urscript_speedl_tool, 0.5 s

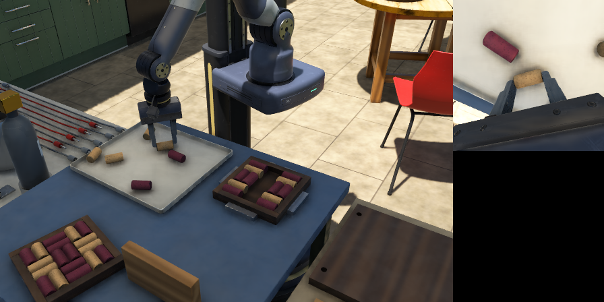R -198 656 1037, 1 100 0, -96 1 -27, 47. Base. Camera 692, -2 56 83, 100 3 0

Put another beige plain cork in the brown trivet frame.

speedl(in_tool([0.073, -0.078, -0.094, -0.01, 0.00, -0.29]), a=5)
rq_move(157)
set_base([0.000, 0.000, 0.000])
